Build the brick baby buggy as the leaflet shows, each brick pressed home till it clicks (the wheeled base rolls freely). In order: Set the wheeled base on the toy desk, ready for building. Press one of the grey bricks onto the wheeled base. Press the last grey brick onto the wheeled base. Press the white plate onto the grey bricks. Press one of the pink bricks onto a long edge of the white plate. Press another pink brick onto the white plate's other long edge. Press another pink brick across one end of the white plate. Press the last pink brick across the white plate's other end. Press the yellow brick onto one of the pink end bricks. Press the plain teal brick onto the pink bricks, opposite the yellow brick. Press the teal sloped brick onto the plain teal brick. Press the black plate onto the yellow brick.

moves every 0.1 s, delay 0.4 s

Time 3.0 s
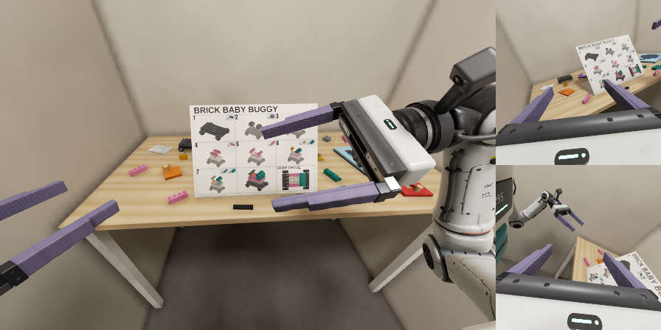C535 R508537306405532506495466594128e603583291 L425556308532514594594505467128e410609205 E482535

hold
R500498500 L500498500
R500493500e500493500 L500494500e500493500
R500487500e500487499 L500487500e501486499
R500481500e500482499 L500481500e501481499
R500477500e500477502 L500477500e498478502
R500474500e501474504 L500474500e495477504
R500477500e501477502 L500476500e497478502
R500480500e500480500 L500480500e500480500
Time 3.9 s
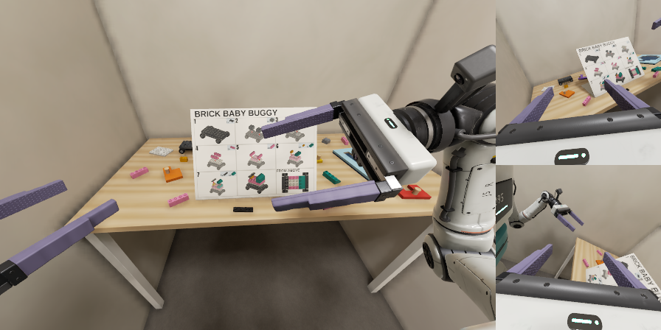C535 R508536306405532506495466594128e603584292 L425555308532514594594505467128e410610205 E482535

R500480500e500481500 L500481500e501481500
R500480500e500480500 L500480500e500481500
R500480500e500480500 L500480500e500480500
R500481500e500481500 L500480500e501480500
R500481500e500482499 L500481500e501481499
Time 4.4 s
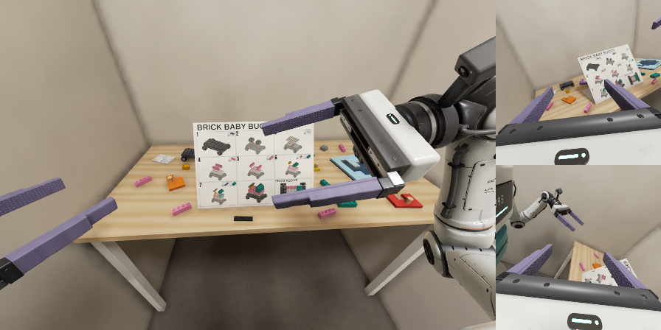C535 R508535306405532506495466594128e603582293 L425554308532514594594505467128e408610206 E482535

R500481500e500481499 L500481500e501481499
R500481500e500481499 L500481500e501481499
R500481500e500481499 L500481500e501480499
R500482500e499482499 L500482500e502481498
R500486500e499486496 L500486500e505483496
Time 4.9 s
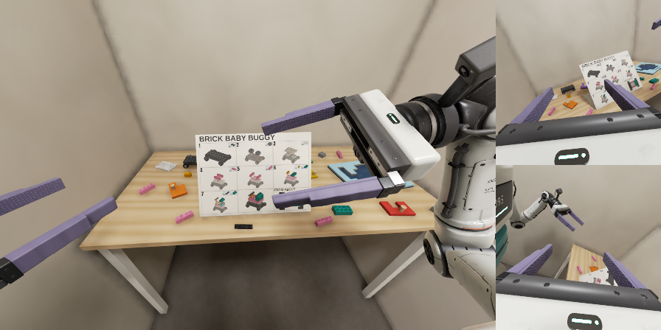C535 R508535306405532506495466594128e603582293 L425554308532514594594505467128e408610206 E482535

R500492500e499492496 L500492500e505489496
hold
hold
hold
hold
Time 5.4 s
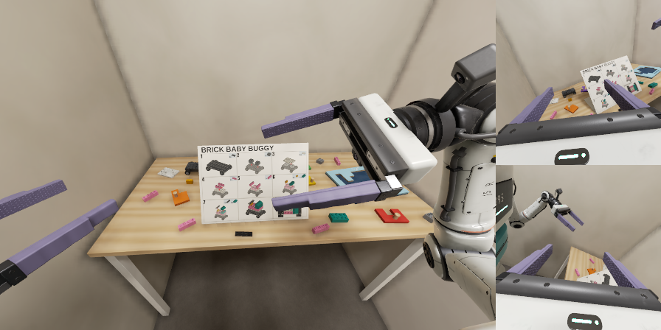C535 R508536306405532506495466594128e603583292 L425556308532514594594505467128e410610205 E482535

hold
B500500498
B502500490
B505500478
L501500501 B507500466
B509500456
